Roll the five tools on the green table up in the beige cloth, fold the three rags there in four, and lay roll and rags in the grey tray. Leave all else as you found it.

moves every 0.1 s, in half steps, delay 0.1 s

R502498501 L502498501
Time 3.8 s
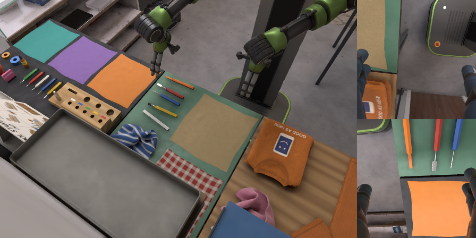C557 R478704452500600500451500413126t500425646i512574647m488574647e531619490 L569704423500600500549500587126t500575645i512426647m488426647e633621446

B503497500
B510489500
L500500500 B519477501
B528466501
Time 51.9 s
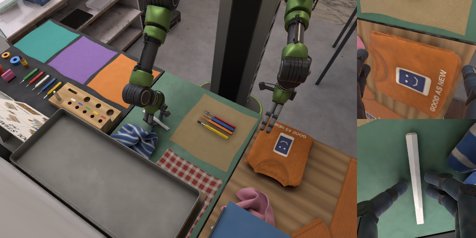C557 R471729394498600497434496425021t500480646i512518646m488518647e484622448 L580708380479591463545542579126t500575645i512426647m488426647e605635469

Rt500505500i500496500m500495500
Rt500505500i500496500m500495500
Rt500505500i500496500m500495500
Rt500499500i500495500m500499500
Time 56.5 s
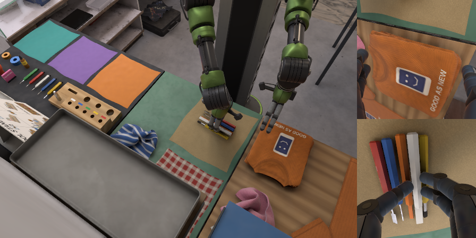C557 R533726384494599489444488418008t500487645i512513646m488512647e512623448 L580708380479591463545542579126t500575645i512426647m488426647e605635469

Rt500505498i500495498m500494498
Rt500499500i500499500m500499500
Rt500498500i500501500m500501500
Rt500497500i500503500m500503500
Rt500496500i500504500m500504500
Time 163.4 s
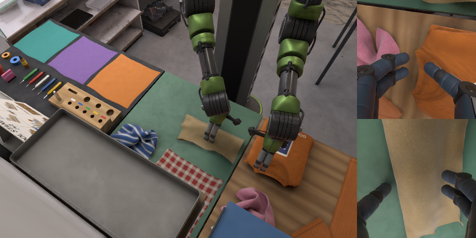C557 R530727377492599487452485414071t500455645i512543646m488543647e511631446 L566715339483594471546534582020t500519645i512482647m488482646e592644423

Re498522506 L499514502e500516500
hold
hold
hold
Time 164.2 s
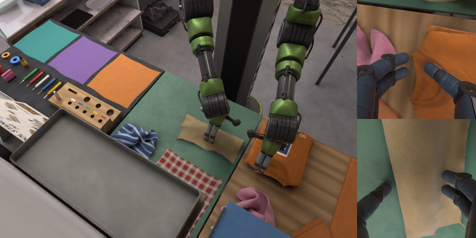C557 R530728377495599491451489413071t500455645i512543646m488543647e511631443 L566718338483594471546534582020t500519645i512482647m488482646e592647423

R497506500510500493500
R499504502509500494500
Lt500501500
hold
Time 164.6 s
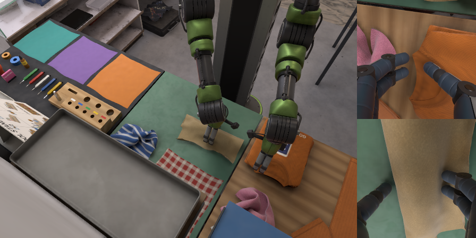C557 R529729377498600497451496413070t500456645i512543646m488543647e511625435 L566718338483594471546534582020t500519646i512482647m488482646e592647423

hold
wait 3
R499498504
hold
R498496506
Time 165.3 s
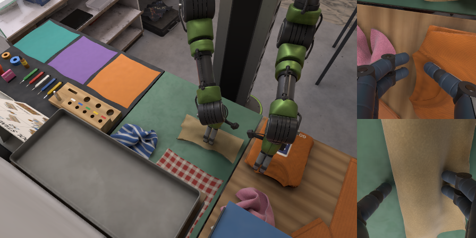C557 R529729377498600497451496413070t500456645i512543646m488543647e511624435 L566718338483594471546534582020t500519645i512482647m488482646e592647423

hold
hold
hold
Rt500504500i500496500m500496500 Lt500501500
Rt500512500i500488500m500488500
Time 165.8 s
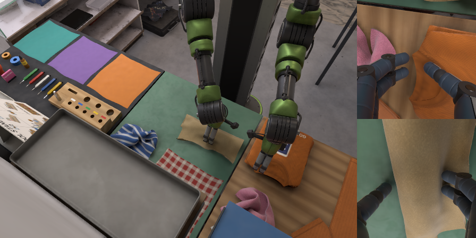C557 R529729377498600497451496413070t500456645i512543646m488543647e511626436 L566718338483594471546534582020t500519645i512482647m488482646e592647423

Rt500512500i500488500m500488500
R500498503t500512500i500488500m500488500
Rt500505500i500488500m500488500
Rt500503499i500498499m500498499
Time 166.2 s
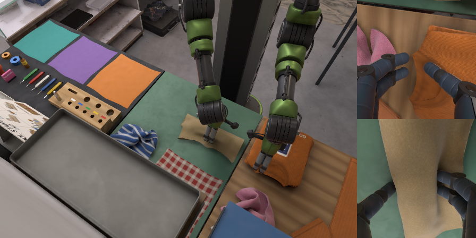C557 R529729377498600497451496413056t500463646i512535647m488536647e511625436 L566718338483594471546534582020t500519645i512482647m488482646e592647423

Rt500510498i500493499m500493498
Rt500517496i500490497m500489497
Rt500519496i500487497m500487497
hold
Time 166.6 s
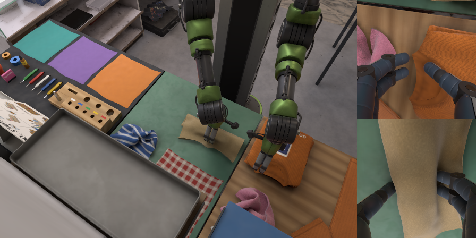C557 R529729377498600497451496413050t500466645i512533646m488533646e511625436 L566718338483594471546534582020t500519645i512482647m488482646e592647423

Rt500516497i500488498m500488498
Rt500512498i500490499m500490499 Lt500501501
Ri500493500m500492500
Rt500503500i500496500m500495500
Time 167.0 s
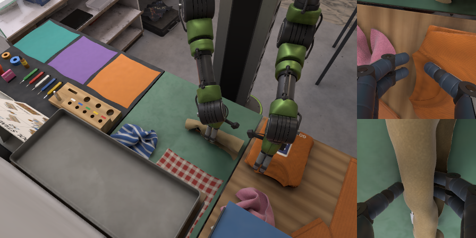C557 R530729377498600496451496413036t500475643i512527645m488528645e511625436 L566718338483594471546534582020t500519646i512482647m488482646e592647423

Rt500502501i500497500m500496500
Rt500503500i500497500m500496500
Rt500505500i500496500m500495500
Rt500506498i500495499m500494499
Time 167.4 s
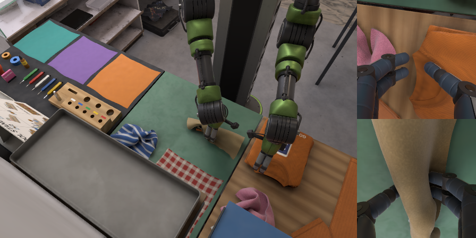C557 R529729377498600497451496413029t500477644i512523645m488523646e511625436 L566718338483594471546534582020t500520646i512482647m488482646e592647423

Rt500508498i500494499m500493499
Rt500509498i500493499m500493498 Lt500500499
Rt500509498i500492499m500492498
Rt500510497i500491498m500492498
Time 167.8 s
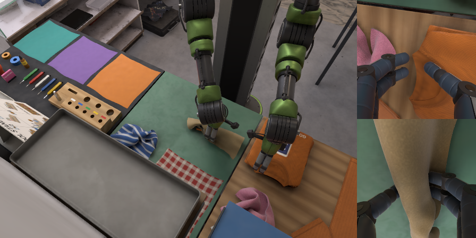C557 R529729377498600497451496413027t500478644i512522646m488522646e511625436 L566718338483594471546534582020t500519645i512482647m488482646e592647423

Rt500510497m500492498
hold
Rt500507499i500494499m500494499
Rt500503500i500497500m500497500 Lt500500501
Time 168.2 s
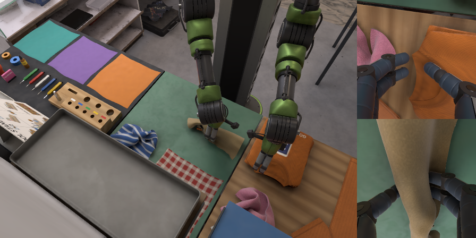C557 R529729377498600497451496413027t500478644i512522646m488522646e511625436 L566718338483594471546534582020t500519645i512482647m488482646e592647423

hold
Rt500505499i500495499m500496499
Rm500495499
Rt500504499i500496499m500497499
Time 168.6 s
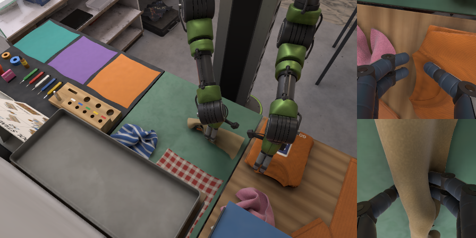C557 R529729377498600497451496413028t500477645i512522646m488522646e511625436 L566718338483594471546534582020t500519646i512482647m488482646e592647423

Ri500497499
Rt500502500i500498500m500499500 Lt500501500
R499496504t500501500i500499500
R499492504m500499500
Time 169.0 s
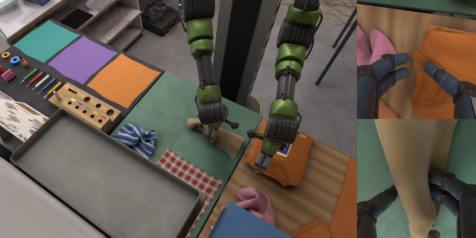C557 R529729377498600497451496413028t500477645i512522646m488522646e511626436 L566718338483594471546534582020t500519646i512482647m488482646e592647423

R499488504t500501500
R499486504m500499500
R499484504
R501482506
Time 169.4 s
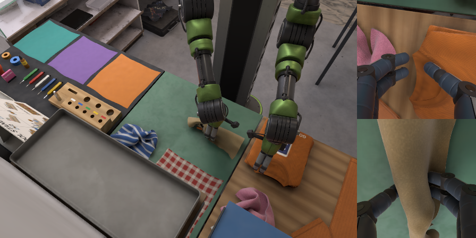C557 R529727378498600497451496413028t500477645i512522646m488522647e511628439 L566718338483594471546534582020t500519646i512482647m488482646e592647423

R502482507
R502480507
R503480510
R503478510
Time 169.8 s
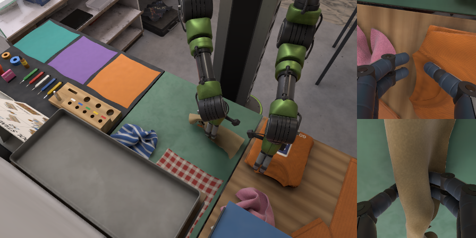C557 R530724378498600497451496413028t500477645i512522646m488522647e510631443 L566718338483594471546534582020t500519646i512482647m488482646e592647423

R504478511
R505478514
R506476515499500502500
R508476516 Lt500501500
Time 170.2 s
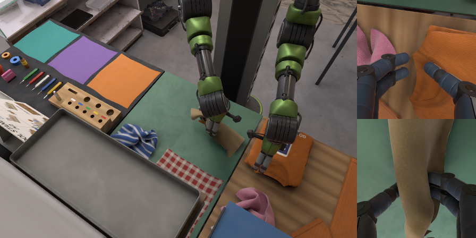C557 R531721380498600497451496413029t500477645i512522646m488522647e510634447 L566718338483594471546534582020t500519646i512482647m488482646e592647423

R510474517
R508472519t500501500
R510470520
R507472520498500499500
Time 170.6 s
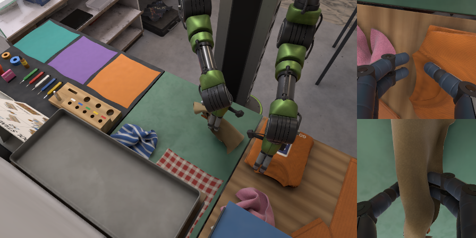C557 R532716383498600496451495413029t500476646i512522646m488522647e510637452 L566718338483594471546534582020t500519645i512482647m488482646e592647423

R506480515
hold
hold
Rt500499500i500501500m500501500
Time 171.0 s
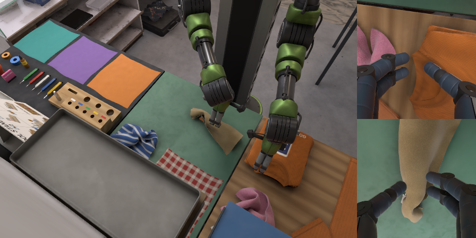C557 R533714385498600495451495413027t500477646i512522646m488522646e510639455 L566718338483594471546534582020t500519645i512482647m488482646e592647423

hold
hold
hold
hold
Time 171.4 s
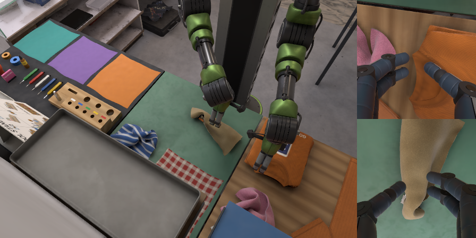C557 R533714384498600496451495413029t500476646i512522646m488523647e510639455 L566718338483594471546534582020t500519645i512482647m488482646e592647422

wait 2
R491500516495500504500t500497500i500504500m500503500
R480498530490500507500t500488500i500512500m500512500
R471498541486500509500t500480500i500520500m500520500
R469496544483500510500t500475500i500525500m500526500
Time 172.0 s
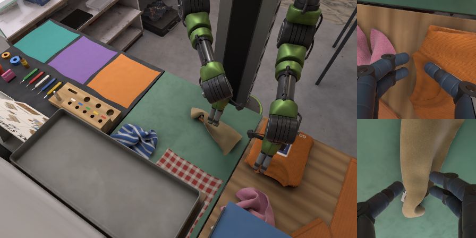C557 R531714388495599491451490413049t500466646i512532647m488532647e509642462 L566718338483594471546534582020t500519645i512482647m488482646e592647423

R469498544483500510500t500480500i500521500m500521500
R470500543483500510500
R470500540484500508500
R470500540486500509500 Lt500500501
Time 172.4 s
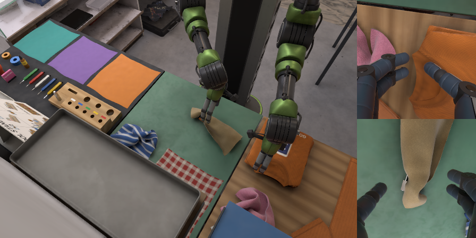C557 R525713395490598481452478415088t500447646i512552647m488552647e506647475 L566718338483594471546534582020t500519645i512482647m488482646e592647422

R469500541486500509500
R470498543484500511500
R470498543483500510500
R470498543483500510500
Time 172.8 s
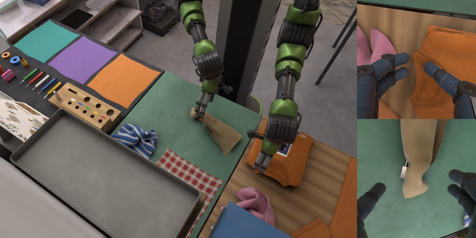C557 R520713401484595472454468417089t500447646i512553647m488553647e504649487 L566718338483594471546534582020t500519646i512482647m488482646e592647422

R470500543484500508500
R473500539486500509500
R481500528 Lt500500499
R491500516495500504500
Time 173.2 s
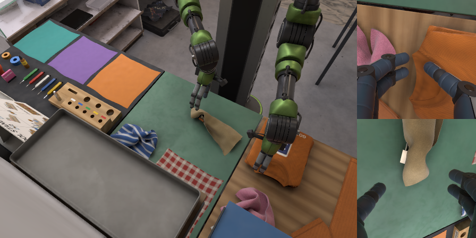C557 R515713408480591464456459421089t500447646i512553647m488553647e502649498 L566718338483594471546534582020t500519646i512482647m488482646e592647422

hold
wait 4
R500500500
Lt500501501
hold
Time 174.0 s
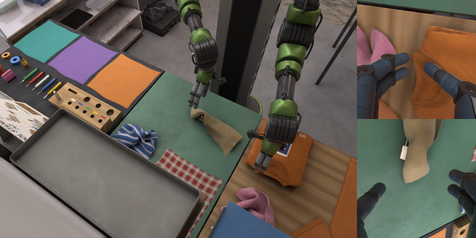C557 R515713408480591463456458421089t500447646i512553647m488553647e502649499 L566718338483594470546534582020t500519645i512482647m488482646e592647422

hold
hold
R506498489501502498500t500503500i500496500m500496500 L503496502499500502500
R511496476504506495500t500511500i500488500m500489500 L505494504
R515494464505508494500i500488500m500489500 L508492503
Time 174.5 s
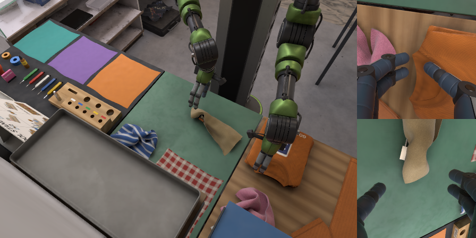C557 R515713407480591464455458421086t500448646i512551647m488551647e502649497 L566718339483594470546534582020t500519646i512482647m488482646e592647423

R515494464508508493500t500511500i500488500m500488500 L507492500
R515494464508508493500t500511500i500488500m500488500 L507492500
R515494464506508492500t500511500i500488500m500488500 L507492500497498500500
R515496464506508492500t500512500i500488500m500488500 L509490502
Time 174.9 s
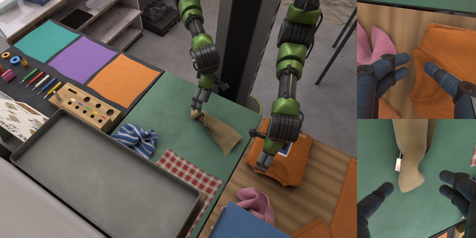C557 R518713400482593469449464422057t500462646i512536647m488537647e504649488 L568717338483594470546535582020t500519646i512482647m488482646e593647423

R514498465506508492500t500513500i500488500m500488500 L509490502
R514496465506508495500t500513500i500488500m500487500 L509490502
R514496465505508494500t500503499i500498500m500498500 L509492502
R514496465505506494500t500508497i500494498m500494498 L510492500
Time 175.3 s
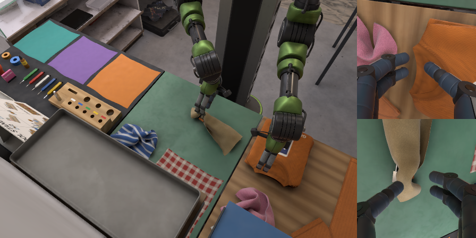C557 R520712395484595473445468423032t500475646i512524647m488524647e505648481 L569715338483593469545536582020t500519646i512482647m488482646e593647424

R514498465506508492500t500502499i500499499m500498499 L510492500
R514498465506508492500t500508499i500494499m500493499 L510490500
R513498467508508493500t500511497i500492498m500491498 L512490501499500502500
R514500468506506495500t500513495i500490497m500490497 L512490501
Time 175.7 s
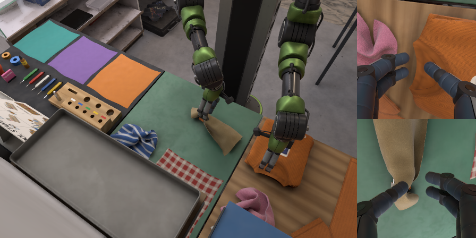C557 R523712388487597477440474425020t500482644i512519646m488519646e506645471 L571714338483593469545536582020t500519646i512482647m488482646e594647425

R513500470505506496500t500498501i500502501m500501501 L512492501
R514504468504506495500t500492503i500504502 L511492498
R513504470504506495500t500491504i500505503 L511492498
R513508470504506495500 L512490497
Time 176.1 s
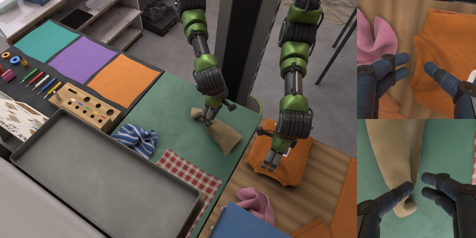C557 R525713382489598481436479426016t500483644i512517646m488516646e507643463 L573713338482593469545536582020t500519646i512482647m488482646e594647425

R513508470504506495500 L512490497497500500500
R513512470504506495500 L514490498
R512514471504504495500 L514492498
R512514471504504495500 L516492499
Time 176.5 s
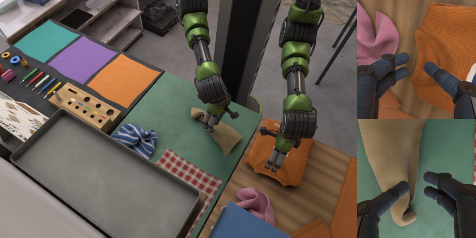C557 R528715376491598484433482428020t500481645i512518647m488518646e508639455 L576712337482593468545537581020t500519646i512482647m488482646e595647425

R512514471504506495500 L514490498
R512516471504506495500 L514490498
R512516474504506498500 L514490498
R508510483 L511494498
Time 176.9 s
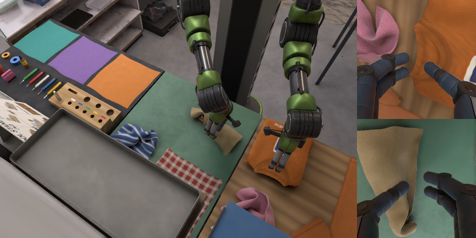C557 R530718371493599487430486430020t500481645i512518647m488518646e510634446 L578710336482593468545537581020t500519646i512482647m488482646e595647425

hold
hold
R500498503498500499500
hold
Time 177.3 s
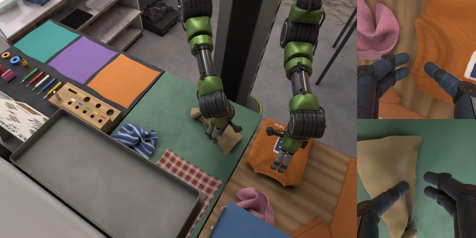C557 R531719369493599488429486430020t500481645i512518647m488518646e510632444 L579710336482593468545537581020t500519646i512482647m488482646e595647425

hold
R499508502e499506494 L499508502e500510500
R499522502e499522494 L499522502e500524500
R499534502e500536497 L499534502e500538500
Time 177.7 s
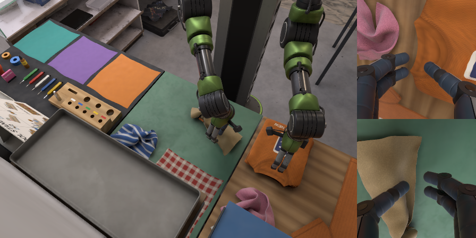C557 R531720369493599488429487430020t500481645i512518647m488518646e510633444 L579711336482593467545537581020t500519646i512482647m488482646e595649425

R499534502e500536497 L499534502e500538500
R500522503e500524497 L500522503e500526500
hold
hold
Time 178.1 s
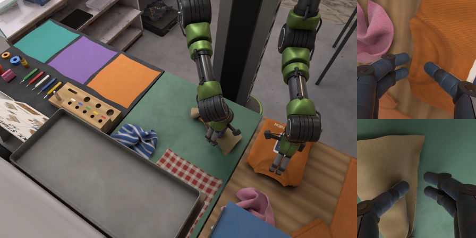C557 R531725369493599488429487430020t500481645i512518647m488518646e510638444 L579716336482593467545537581020t500519646i512482647m488482646e595654425

R499500504
hold
hold
hold
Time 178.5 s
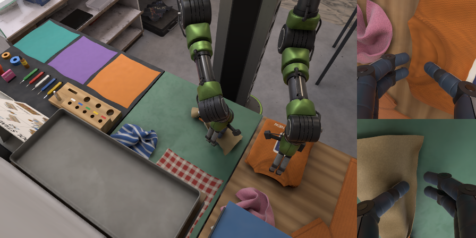C557 R531725369493599488429486430020t500481645i512518647m488518646e510639444 L579716336482593468545537581020t500519646i512482647m488482646e595654425

hold
R505502496502506497500
R510508490505512496500
R511510488506516495500 L499498502
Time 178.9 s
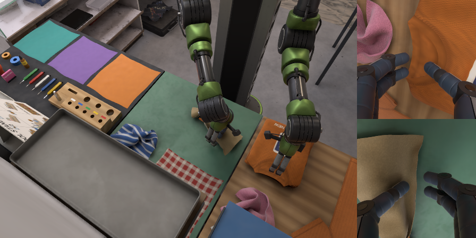C557 R531726369494599489428488432020t500481645i512518647m488518646e510637442 L579716336482593468545537581020t500519646i512482647m488482646e595654425

R507512490506516495500
R505512496504512495500
R500510500
R499510504
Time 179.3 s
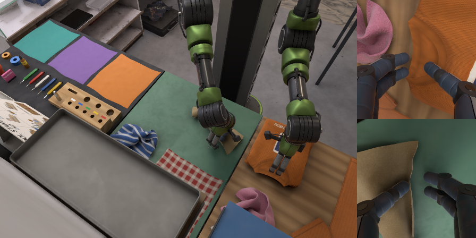C557 R533728367496600493422492438020t500481645i512518647m488518646e511633437 L579716336482593468545537581020t500519646i512482647m488482646e595654425

R498508503
R499506504
hold
hold
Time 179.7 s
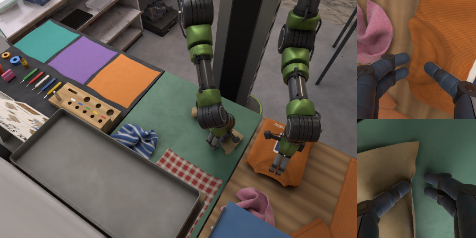C557 R533729367496600492422492438019t500482645i512518647m488518646e511632436 L579716336482593468545537581020t500519646i512482647m488482646e595654425

Rt500498501
hold
hold
Rt500497502
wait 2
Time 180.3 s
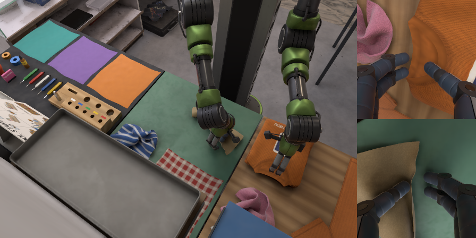C557 R533729367496600493422492438019t500482645i512518647m488518646e511632435 L579716336482593468545537581020t500519646i512482647m488482646e595654425

hold
Rt500500501i500498500m500499500
Rt500504500i500494500m500495500
Rt500505500
Rt500505500i500494500m500495500
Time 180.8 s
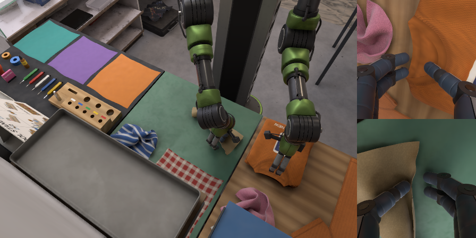C557 R533729367496600493422493438016t500483645i512517647m488517646e511631435 L579716336482593468545537581020t500519646i512482647m488482646e595654425

Rt500504500i500494499m500495500
Rt500503501i500494500m500495500
Rt500503501i500495500m500495500
Rt500503501i500495500m500495500
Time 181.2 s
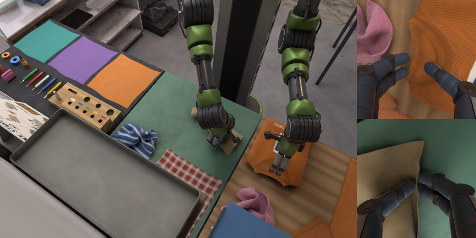C557 R533729367496600493422492438003t500490645i512510646m488511647e511632435 L579716336482593468545537581020t500519646i512482647m488482646e595654425

Rt500504501i500495500m500495500
Rt500504501i500494500m500495500
Rt500502500i500493499m500494500
Rt500499500m500494500
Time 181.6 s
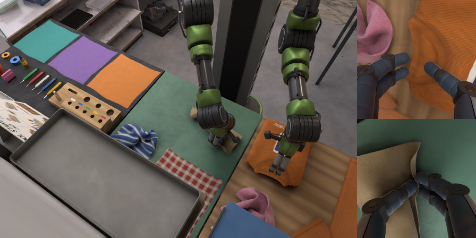C557 R533729367496600492422492438000t500494646i512507648m488506648e511632436 L579716336482593468545537581020t500519646i512482647m488482646e595654425

Rt500506498i500493497m500495498
Rt500511495i500490495m500492495
Rt500516493i500487494m500489494
Ri500487494m500489494
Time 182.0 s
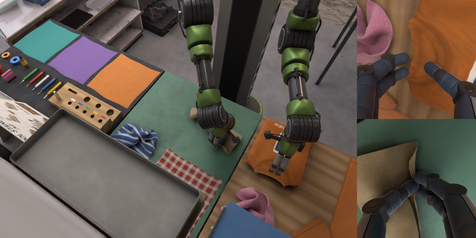C557 R533729366496600492422492438000t500494646i512505648m488505647e511632436 L579716336482593468545537581020t500519646i512482647m488482646e595654425

hold
hold
hold
hold
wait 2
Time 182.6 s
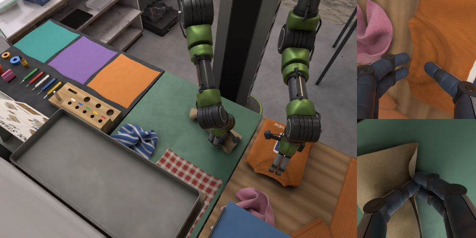C557 R533729367496600492422492438000t500495645i512505648m488504647e511632436 L579716336482593468545537581020t500519646i512482647m488482646e595654425

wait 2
R499496504
R499490504
R500484507
R500478507
R501476508
